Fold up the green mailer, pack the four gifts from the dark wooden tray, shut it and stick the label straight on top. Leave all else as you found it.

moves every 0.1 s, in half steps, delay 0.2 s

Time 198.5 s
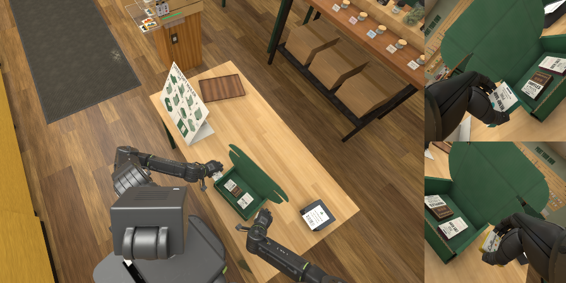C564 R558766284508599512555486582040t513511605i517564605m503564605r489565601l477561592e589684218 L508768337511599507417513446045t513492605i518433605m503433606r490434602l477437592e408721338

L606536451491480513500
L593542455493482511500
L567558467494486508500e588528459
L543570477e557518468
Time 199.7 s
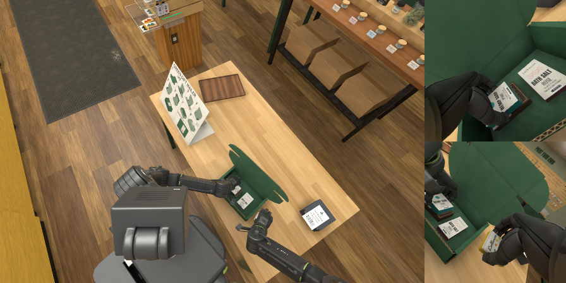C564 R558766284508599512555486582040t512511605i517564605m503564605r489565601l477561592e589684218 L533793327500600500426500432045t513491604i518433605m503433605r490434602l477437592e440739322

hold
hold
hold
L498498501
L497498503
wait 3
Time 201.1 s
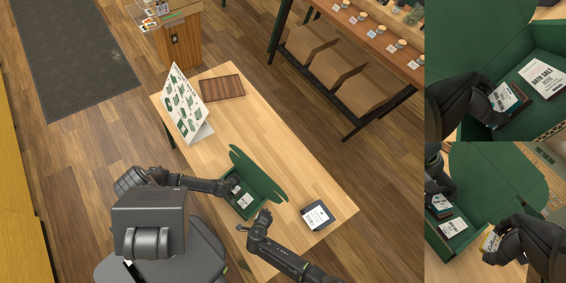C564 R558766284508599512555486582040t512511605i517564605m503564605r489565601l477561592e589684218 L532793327500600500426500432046t513492605i518433605m503433605r490434602l477437592e440739322

Lt500502500i500497500m500497500r500496500l500496500
Lt500507500i500492500m500492500r500490500l500488499
Lt500505500m500492500l500487499
hold
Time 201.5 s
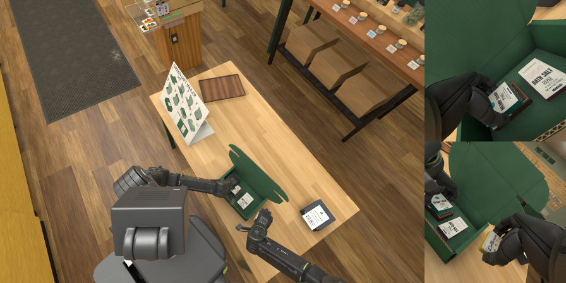C564 R558766284508599512555486582040t512511605i517564605m503564605r489565601l477561592e589684218 L532793327500600500426500432052t513495605i518430605m503430605r490430602l477434592e440739322

Ll500496499
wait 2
L498476499
Re498506494 L498436501
R495502510498502501500e497516497 L490402507501502498500
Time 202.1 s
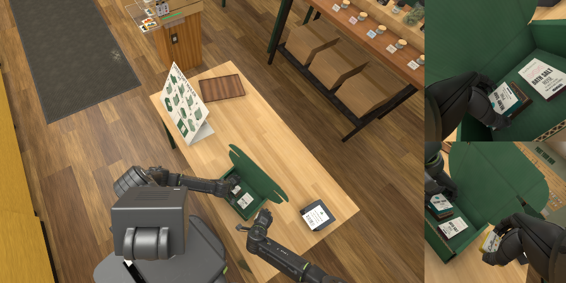C564 R558766284508599512555486582040t512511605i517564605m503564605r489565601l477561592e589684218 L532793327500600500426500432063t513499604i518423605m503423605r490422602l477422590e440739322

R485508527497506503500e492532515 L472386519503508497500
R476516553495512504500e486550542 L443390538505514494500
R465526584492520507500e478556586 L412402562508522491500
R455534606488524510500e466560617 L390412577509528489500
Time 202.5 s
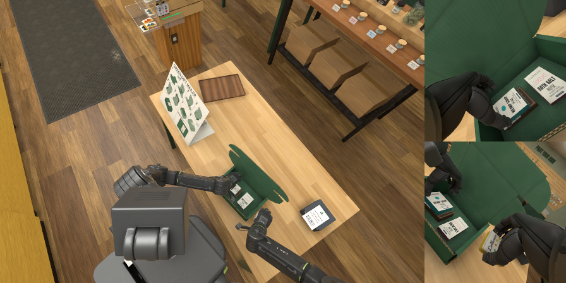C564 R558767285508599511556487582040t512511605i517564605m503564605r489565601l477561592e588686218 L531781328501600500426501433063t513499604i518423605m503423605r490422602l477422590e438738325

R446540619487528512500e454558633 L380420586509532487500
R449550609489526512500e447556621 L388428578509530487500
R460564587492522509500e444554598 L408442561507524489500
R471580557495514506500t501513499i501494500m500495499r501499500 L437458540506518492500
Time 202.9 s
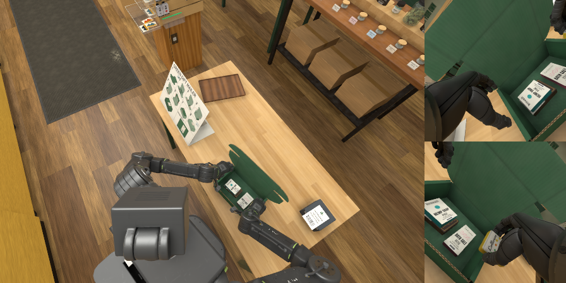C564 R552772300504600505566494575040t512511605i517564605m503564605r489565601l477561592e584695234 L517767339507600504418508443063t513499604i518423605m503423605r490422602l477422590e420728337

R486594529 L467476521
R495592510
R500578500
R501556498e479526506
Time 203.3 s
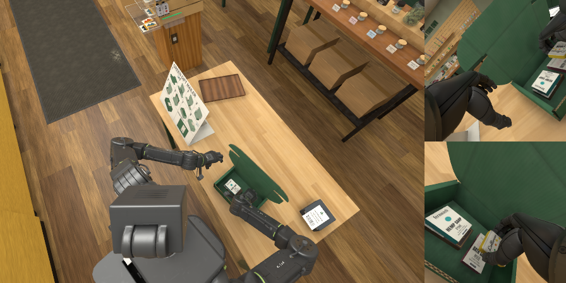C564 R546784312500600500573500568041t513511605i518564606m503564605r490565602l477561592e575704246 L505759347512599507413514454063t513499604i518423605m503423605r490422602l477422590e404713345

hold
hold
R499504496500500500500
L499498496
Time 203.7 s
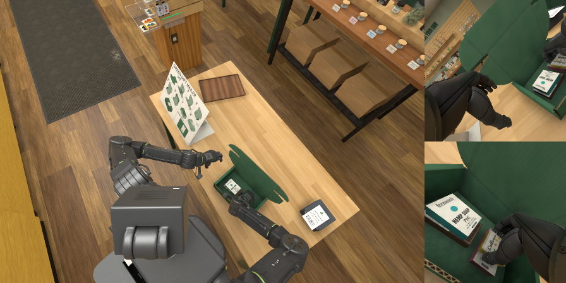C564 R546794312500600500573500568041t513511605i518564606m503565605r490565602l477561592e571709248 L505759348513599507412514454063t513499604i518423605m503423605r490422602l477422590e404711345

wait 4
L501498496
hold
hold
hold
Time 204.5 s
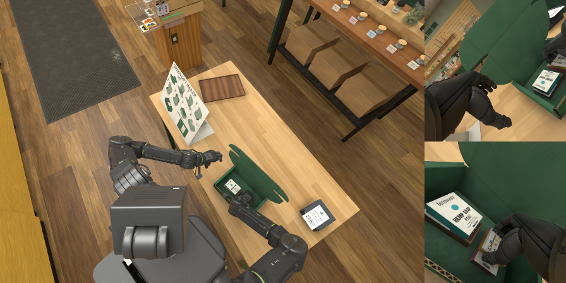C564 R546795312500600500573500568040t513511605i518564606m503565605r490565602l477561592e571709248 L504759348513599507412514454063t513499604i518423605m503423605r490422602l477422590e404711345

Rt500510499i500495499m500496499r500499500
Rt500503500i500498500m500499500r500499500
Rt500499500i500501500m500501500r500501500l500501500
Rt500499500i500501500m500501500r500502500l500502500
Rt500498500i500502500m500502500r500503500l500503500
Rt500498500i500503500m500503500r500503500l500503500
Rt500495500i500507500m500506500r500506500l500507500
Rt500494499i500508499m500507500r500507500l500512500
Rt500496499
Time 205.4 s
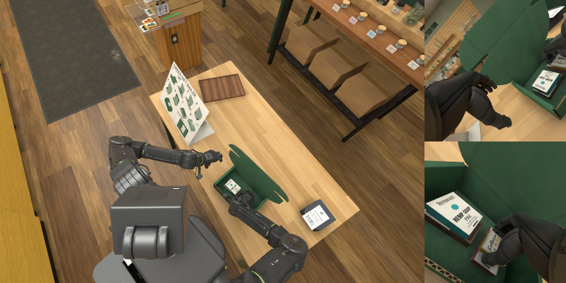C564 R546795312500600500573500568045t513509605i518567606m503567605r490568602l477564592e571709248 L505759347513599507412514454063t513499604i518423605m503423605r490422602l477422590e404712345

Ri499503500r499503500
Rl500502500
hold
R499492498i500499500
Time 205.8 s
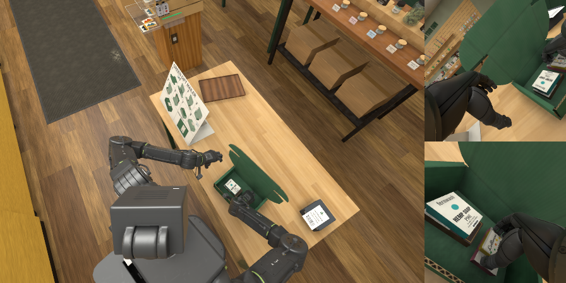C564 R546795312500600500573500568058t513504604i517575605m503574605r489575602l477576591e571709248 L505759347513599507412514454063t513499604i518423605m503423605r490422602l477422590e404712345

R499460498
R501424496
R508398485502498499500e543444483
R516392470503494497500e551434468
R533398444505486494500e559430438
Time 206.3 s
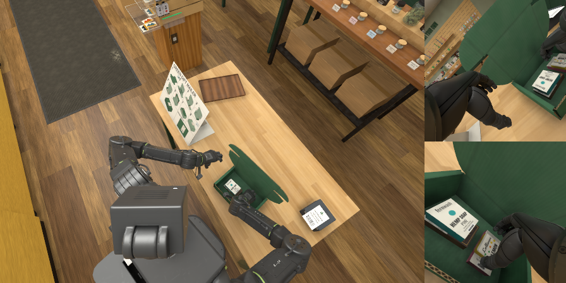C564 R546788312500600500573500568057t513504604i517574605m503574605r489575602l477576591e572707247 L505759348513599507412514454063t513499604i518423605m503423605r490422602l477422590e404712345

R548408417507480494500e562428402
R560418394510476493500e561424369
R568424379510472491500e551420343
R571426374512472490500e532424315
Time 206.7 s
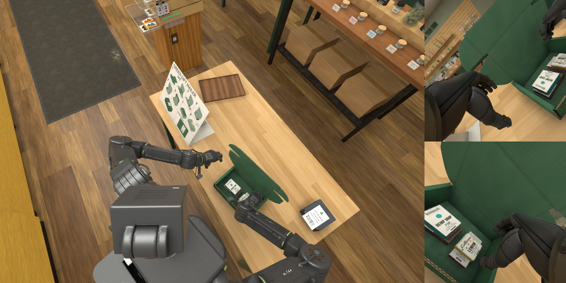C564 R552773303503600503568496573057t513504604i518574605m503574605r489575602l477576591e581697239 L504759348513599507412514454063t513499604i518423605m503423605r490422602l477422590e404712345

R566430378512472490500e508434303
R546448411508480493500e495454345
R526470446
hold
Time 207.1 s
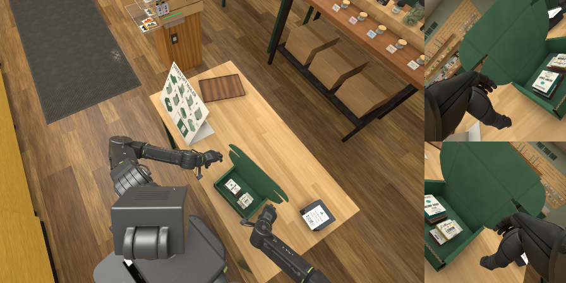C564 R563761285507599510556488582057t513504604i518574605m503574605r489575602l477576591e588685212 L505759347513599507412514454063t513499604i518423605m503423605r490422602l477422590e404712345

hold
hold
L499500498
hold
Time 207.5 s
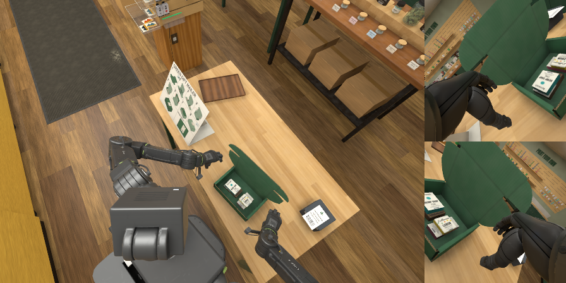C564 R565759281507599512553486584057t513504604i518574605m503574605r489575602l477576591e587682201 L505759347513599507412514454063t513499604i518423605m503423605r490422602l477422590e404712345

hold
R516498499521510513500t500508500i500495500m500494500r500494500l500493501 L502498514484488482500t500494500i500506500m500506500r500506500l500509501
R532498503539522526500t500513500i500489500m500489500r500488500l500488501 L505498532471478465500t500489500i500511500m500511500r500511500l500514501
R547498503555530536500t500504500i500499500m500499500r500494500l500495500 L508496546460470449500t500488500i500512500m500512500r500512500l500507501
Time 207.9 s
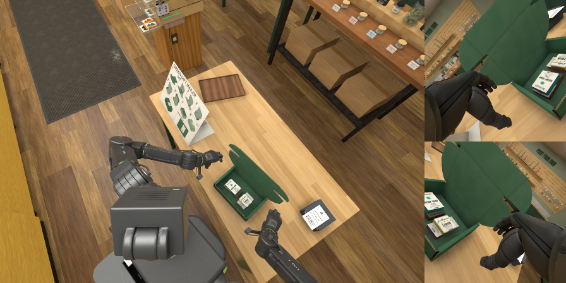C564 R565759281507599512553486583057t513504604i518574605m503574605r489575602l477576591e587682201 L505759347513599507412514454063t513499604i518423605m503423605r490422602l477422590e404712345

R551498501560534540500t500507500i500497500m500499500r500495500l500496500 L508496548455466442500t500489500i500507500m500510500r500510500l500505500
R552498501565534541500t500502500i500497500m500497500r500498500e474520447 L507496550453464441500t500496500i500502500m500501500l500503500
R551498501565534541500t500504500m500495500r500496500l500496500 L507498550453464441500t500501500i500502500m500502500r500501500l500502500
R551500503565534541500i500495500m500495500 L509500552453464441500t500498500i500503500m500502500r500501500l500502500
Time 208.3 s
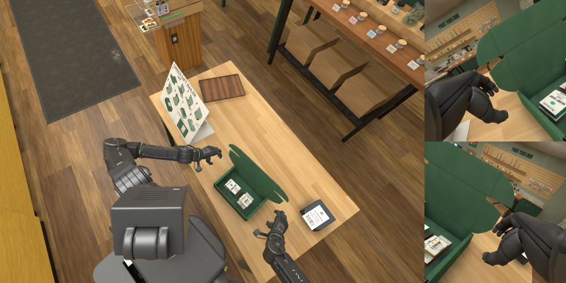C564 R572758283493592539569476568043t513513604i518568606m503569605r489566602l477567592e583684191 L507758353538592490426524437038t513486605i518435605m503436605r490435602l477433592e399711343

R545502505563534542500t500502500i500499500m500501500 L509502550455464442500t500497500m500502500
R536502508552528534500t500507499i500496499m500499500e465558473 L506502540462470451500t500498500m500502500
R525500507542522527500t500500501i500499500e444578460 L505502530471476461500t500498500i500502500
R520498504534518521500t500503500i500496500m500498500e424592448 L503502522478482469500i500501500
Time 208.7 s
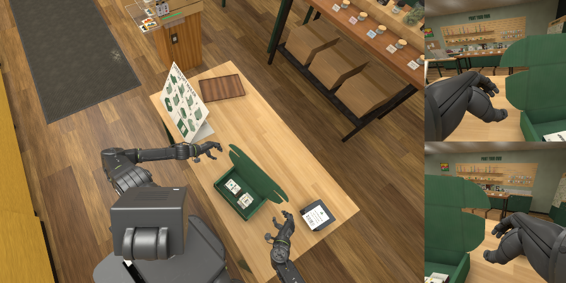C564 R580758285485570569585474545035t513516604i517563606m503564605r489563602l477564592e580688186 L510757361568571479448525418034t513485605i518438605m503437605r490437602l477436592e397717334

R522498497528518517500t500497500i500501500m500498500e407600447 L503502518480484475500i500499500
R524500497528518517500t500499500e394606455 L503500518480484475500i500499500
R529500500534522521500e357632468 L507500523476480470500
R537500499542526527500e313656498 L509502531469476461500
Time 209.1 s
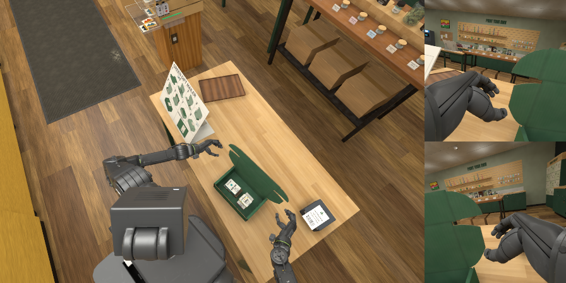C564 R583757287484554582592478533031t513518604i517561605m503563605r489563602l477564592e570701180 L511757365581555478461522410033t513484605i518438605m503438605r490437602l477436592e399723327

R547504496547532532500e274672541 L510502534463472455500
R552508491553536536500e265660592 L514502540459468448500
R548510506550534533500e317622620 L530504537463470453500
R541508540539526526500e398580625 L557502535472476462500
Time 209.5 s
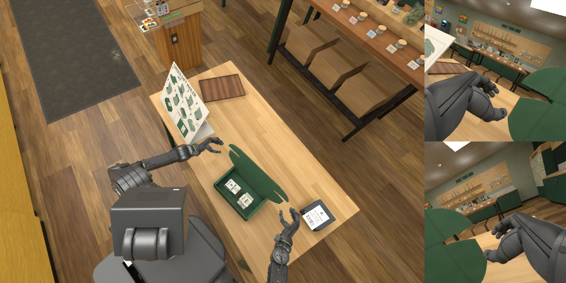C564 R589756289488533594598487517033t513517604i517562605m503562605r489562602l477564592e546724178 L513757370593533482477513404033t513483605i518438605m503438605r490437602l477436592e403729321

R530502558526518517500e462546603 L566500524482486476500
R519500551e494522564 L552500514
Re501508531
hold
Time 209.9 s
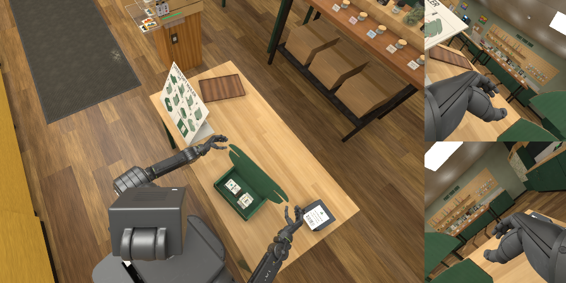C564 R595757295498512599600499503033t513517604i517562605m503562605r489562602l477564592e525740195 L521756376599511490490501401033t513483605i518438605m503438605r490437602l477436592e415736316

hold
hold
hold
hold
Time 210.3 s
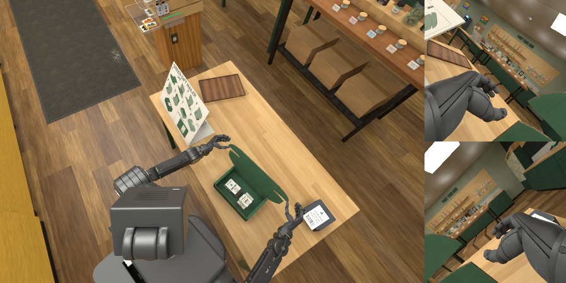C564 R596757297499510599600500501033t513517604i517562605m503562605r489562602l477564592e524741199 L523756376599510491490500400033t513483605i518438605m503438605r490437602l477436592e418737316

R502498499
R502498499 L498500501
L498500501
hold
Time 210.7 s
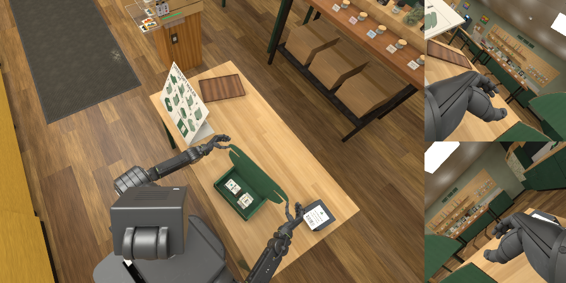C564 R596757297499511599600500501033t513517604i517562605m503562605r489562602l477564592e525741199 L523757376599510491490500400033t513483605i518438605m503438605r490437602l477436592e418737316

hold
L500498500
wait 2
R493498506 L508498491
R488498514 L516498485
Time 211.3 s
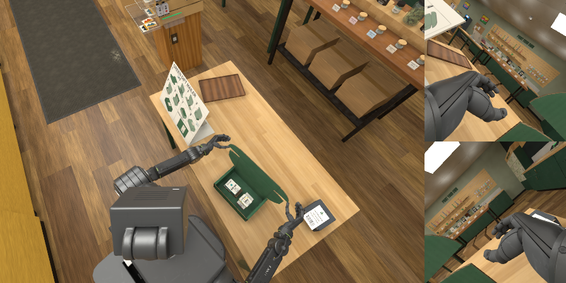C564 R597757297499511599600500501033t513517604i517562605m503562605r489562602l477564592e525741199 L523757377599510491490500400033t513483605i518438605m503438605r490437602l477436592e418737316

R484498522 L523498479
R482500522 L522498477
R476500511 L511498474
R473498500 L498498471
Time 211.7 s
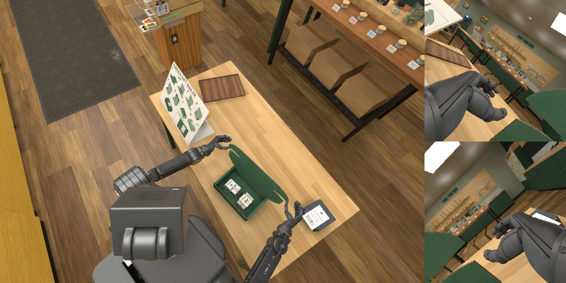C564 R596757299499511599600500501033t513517604i517562605m503562605r489562602l477564592e525741200 L525757375599510491490500400033t513483605i518438605m503438605r490437602l477436592e420738315

R467498489 L486498469
R464498486t500499500 L481498466
R460498485 L482498462t499503500
R457498488t501494500 L485500457t500506500
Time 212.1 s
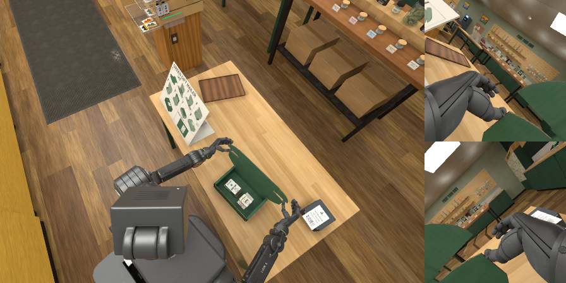C564 R592757300499511599600500501030t512519604i517562605m503562605r489562602l477564592e522741200 L526757371599510491491500400030t513481604i518438605m503438605r490437602l477436592e420739311

R452500492t501491501 L487500452t500509501
R449500497502498499500t501488501 L493500448500502500500t501512502
R447500504502494499500t501487502 L498500446500506500500t501513502
R450498513500488500500t501490501 L508498450500510500500t500510501
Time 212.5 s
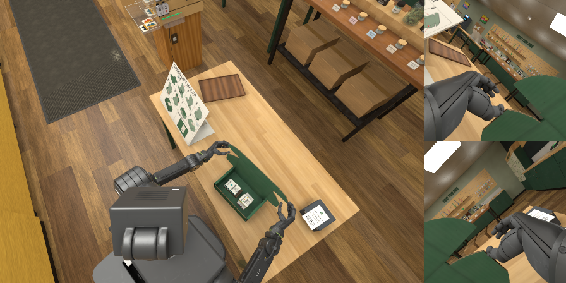C564 R586757297499511599600500501026t512524603i517562605m503562605r489562602l477564592e517741197 L523756366599510490490500400026t512476603i518438605m503438605r490437602l477436592e417739306

R455498524500482500500t501493501 L518498455500518500500t501507500
R464498532500476500500 L530498460500524500500
R472498538502470499500e565494489 L536498468500532500500t501503500
R479498542501462498500t500497500e586490493 L541500475499538498500
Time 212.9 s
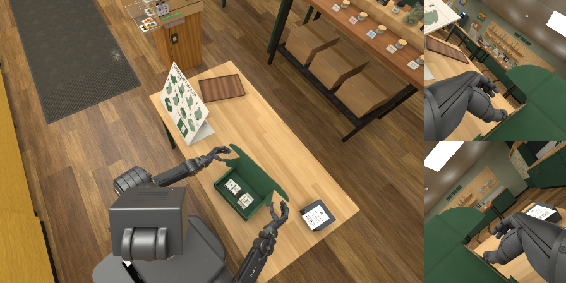C564 R578757299494510599600500506036t513513605i517562605m503562605r489562602l477564592e514741196 L524756358598511486485500401035t512486605i518438605m503438605r490437602l477436592e415739304

R487500541503456497500t500497500e599486497 L538500482503544497500t500503500
R490502536503450495500e598484508 L534502488505548496500
R487502527505448490500t499498500e582486515 L524504484509550495500t500503500
R479504521506450486500 L516504478514550492500
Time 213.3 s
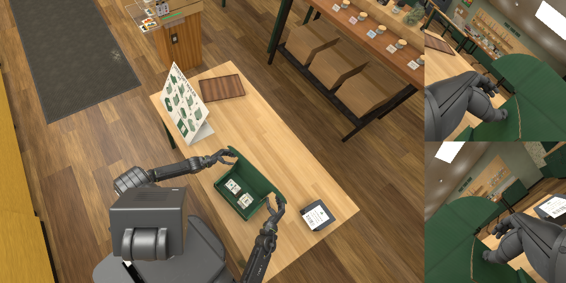C564 R574756305475509596597499525035t513515605i517562605m503562605r489562602l477564592e525740195 L530756353594509467467501406034t513485605i518438605m503438605r490437602l477436592e415735320

R470504511511454480500 L506504471519548488500t499501500
R461504503516460476500t499500500 L496506466523542485500
R460508491522472470500 L485510463527530477500t499499500
R460514479527484465500t500504500i500499500 L474516462531516472500t500497500i500502500m500501500
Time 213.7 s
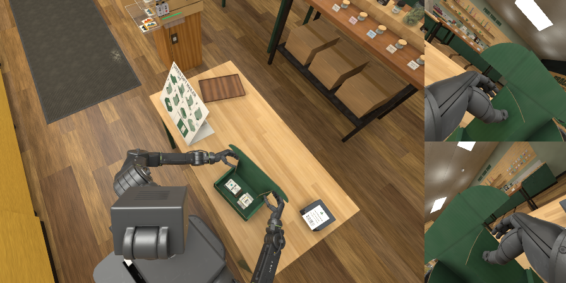C564 R570757309450509586586492550036t513514604i517562605m503562605r489562602l477564592e536738198 L534757349582508444443509418036t513487604i518438605m503438605r490437602l477436592e419726339

R460520470531494464500t501509499i500496500m500498500r500495500l500495500 L467520460534508467500t500491499i500505499m500502499r500506500l500506500
R461526468531498464500t501513498i500494499m500497499 L464524463531502465500t501487498i500507499m500503499
R464530469528500469500 L466530464528500469500t500489498
R467536472525500474500t500508498m500496499r500499500l500497500 L469536467525500472500m500503500r500502499l500503500
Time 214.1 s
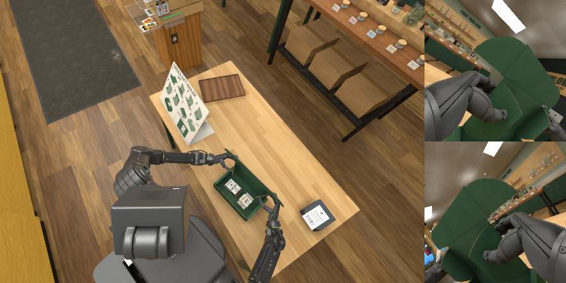C564 R565759307441508581577474558035t513515604i517563605m503562605r489562602l477564592e531740202 L531758344576508435436526428035t513486604i518437605m503438605r490437602l477436592e422726340

R469540474521500479500t500502500i500497500m500497500r500499500l500497500 L472540469520500477500t500497500m500503500l500503500
R472540475518502482500t499500500m500498500l499500500 L475540472518500482500t500500501i499503499m500502500l500501500
R480530483511502488500t499498501i500500501l499500500 L481530479511500488500t500502501i500501500r500501500
Rm500500501 Li500499500r499500500
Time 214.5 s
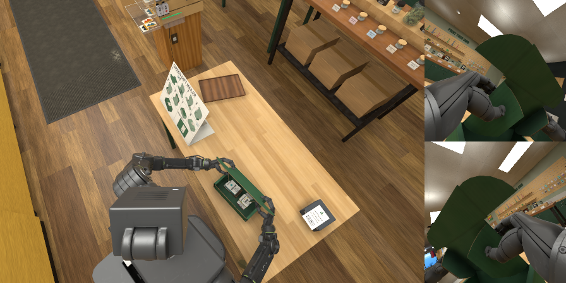C564 R559764302442505581569450552024t513522603i518559605m503559604r489560602l478559592e525742206 L525764339576505435442549435025t513478603i518441605m503440605r490440602l477442592e424731334

R495508497501500498500t500499500i500501500 Lt500501500i500498501m500500501
R498504499t500499500i500501500r500499500 Lt500502500i500499500l499500500
hold
Rt500499500 Lm500500499r501500500
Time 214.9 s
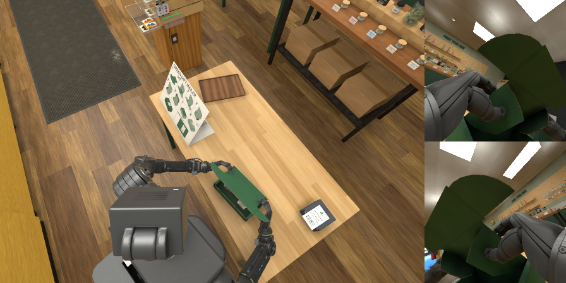C564 R557767300443503582567444549027t513520604i518559605m503559605r489560602l478560592e524743208 L523767336576504435445556438027t513480604i518441605m503440605r489439602l478442592e426733332

hold
R501502498t500499501i500501500m500501500r500499500l499500500 Lt500501500
R514502483t500492502i500507502m500508501r500506501l499504500 Lm500501500
R529502466t500480501i500520501m500519501r500517502l497516499
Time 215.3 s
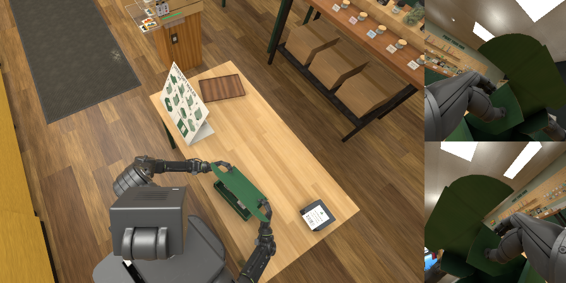C564 R557767300442504582566444549028t513519604i518560605m503559606r489560602l478560592e524743208 L523767336576504435445556438028t513482604i518441605m503440605r489438602l478441592e426733332

R541502450t500475499i500524499m500525500r500520501l498523496
R548500444500500500500t500476497i500522497m500520499r500523499l499520496 Lt500501500
R549498441499498496500t500481495m500514498r500515498l502512495
R548492446498496492500t500491498r500509498l502506497
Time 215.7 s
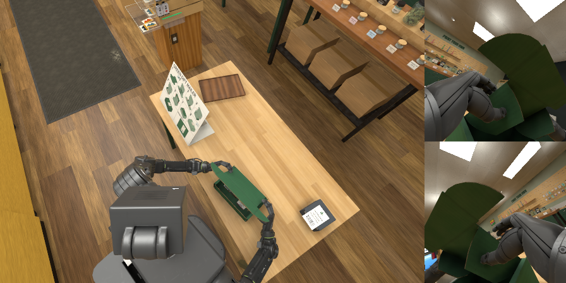C564 R560768296442504582567444550060t513503606i518577607m503576607r489574605l475574591e526742206 L523767336576504435445556438029t513482604i518441605m503440605r490438602l478441592e426733332

R545480455489488478500t500499500l501504498
R542466464483478463500
R536454474476468449500t500503501
R533446479471462440500
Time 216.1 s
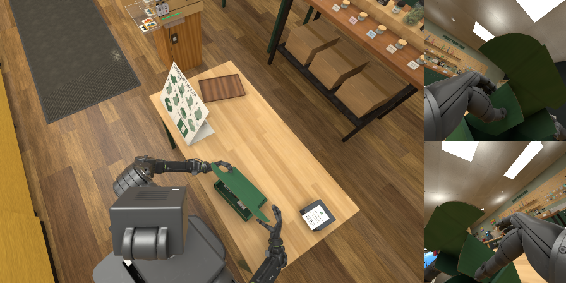C564 R568767288441508580563442552080t513487602i518590604m503589605r489589602l477586587e532740202 L523767336576504435445556438030t513483604i518441605m503439605r490438602l477441592e426733332

R528442483468458435500
R525440486467458431500
R518440490467458431500e587434470
R510442497467458431500
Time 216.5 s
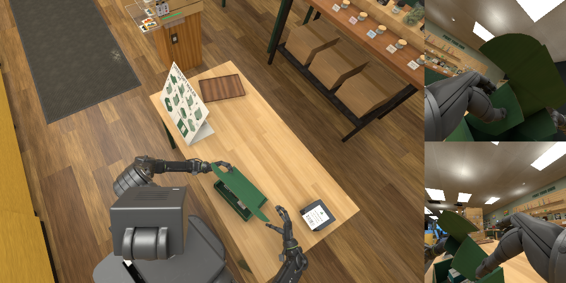C564 R573760284434538565533437570080t513489603i518590604m503589605r489590602l477587586e545733194 L523767336576504435445556438030t513483604i518441605m503439605r490438602l477441592e426733332

R495446506467458431500
R481448514468458430500
R465452523468458430500
R455454530468458430500
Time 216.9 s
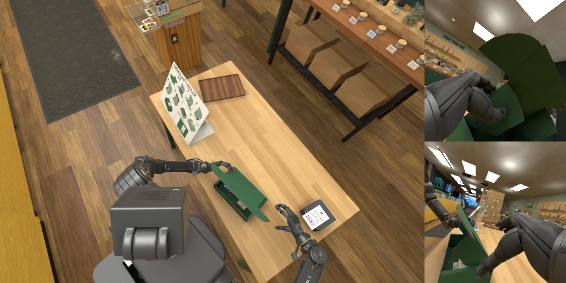C564 R575753283443571540492446584080t513489603i518590604m503589605r489590602l477588586e559723190 L523767336576504435445556438030t513483604i518441605m503439605r490438602l477441592e426733332

R448458535468458428500
R444460536468458430500e567446557
R443466534470460436500e566442566
R445474527473466444500e560442568
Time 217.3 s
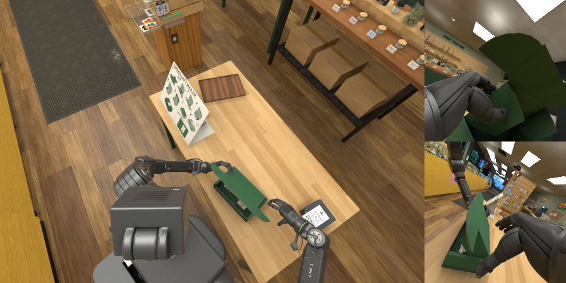C564 R570746286469594514455472585080t513489603i518590604m503589605r489590602l477588586e569714193 L523767336576504435445556438030t513483604i518441605m503439605r490438602l477441592e426733332

R448490516481476458500e543454552
R451506504488484472500e526468532
R453520495e510488512
R455526490e501500502
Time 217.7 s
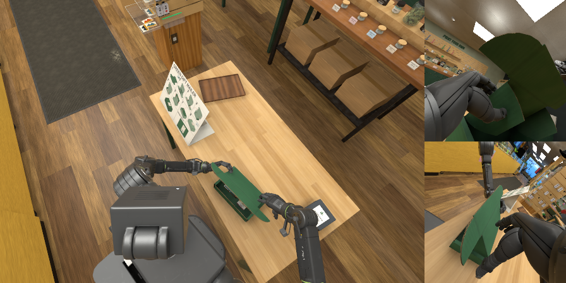C564 R563742290497600497436500577080t513489603i518590604m503589605r489590602l477588586e578705203 L523767336576504435445556438030t513483604i518441605m503439605r490438602l477441592e426733332

R466522491
hold
hold
hold
